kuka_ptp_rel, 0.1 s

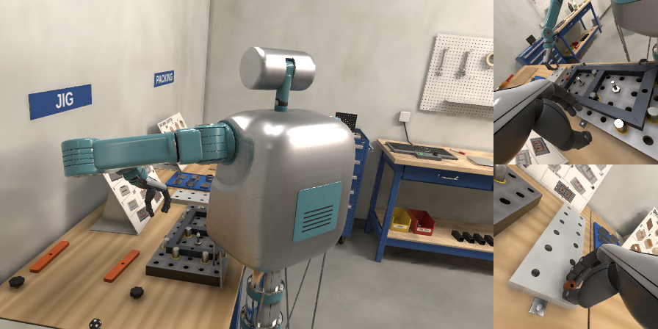R joints 64 51 -93 77 78 -24 -1, 530 -293 40, 0 0 -100, 86 50 0, 14, tips 15 31 125, 24 60 126, 6 61 126. L joints 74 70 -95 115 106 -45 -43, 348 225 152, -12 -5 -99, -26 97 -1, 39, tips 15 -20 124, 24 -74 125, 7 -74 125. Torso joints 429. Base. Camera -749 749 733, 74 -60 -30, -61 -79 10

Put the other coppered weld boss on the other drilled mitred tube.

R: GRIP(0.0)
R: SET_thumb({thumb_x 0.4, thumb_y 3.1, thumb_z -1.0})
R: SET_middle({middle_x 0.2, middle_y -1.4, middle_z -0.6})
L: GRIP(39.2)
